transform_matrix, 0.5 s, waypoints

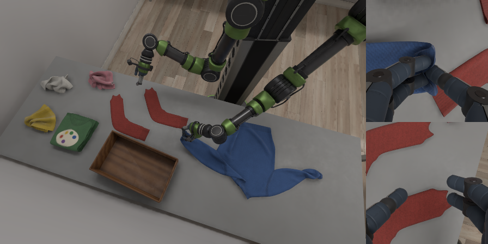R 92 -689 991, 5 -47 -88, -99 -11 0, 46, tips 0 -32 146, 12 31 147, -12 31 146. L 394 -404 885, 6 -49 -87, -68 -66 33, 0, tips 0 7 145, 12 -4 146, -12 -4 146. Base. Camera 653 -410 1835, -34 -1 -94, -4 100 1
right matrix: 0.098 -0.994 0.050 0.092 -0.877 -0.110 -0.468 -0.689 0.470 0.002 -0.882 0.991; gripper: 0.046; thumb: 0.000 -0.032 0.146; index: 0.012 0.031 0.147; middle: -0.012 0.031 0.146
left matrix: 0.734 -0.677 0.062 0.394 -0.567 -0.660 -0.492 -0.404 0.374 0.326 -0.868 0.885; gripper: 0.000; thumb: 0.000 0.007 0.145; index: 0.012 -0.004 0.146; middle: -0.012 -0.004 0.146
base: 0.000 0.000 0.000

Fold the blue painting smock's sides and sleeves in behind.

right matrix: 0.118 -0.992 0.050 0.100 -0.874 -0.128 -0.468 -0.686 0.471 0.012 -0.882 0.992; gripper: 0.045; thumb: 0.000 -0.030 0.146; index: 0.012 0.029 0.147; middle: -0.012 0.029 0.146
left matrix: 0.740 -0.671 0.055 0.387 -0.565 -0.664 -0.490 -0.398 0.365 0.331 -0.870 0.883; thumb: 0.000 -0.018 0.129; index: 0.012 0.015 0.136; middle: -0.012 0.016 0.136
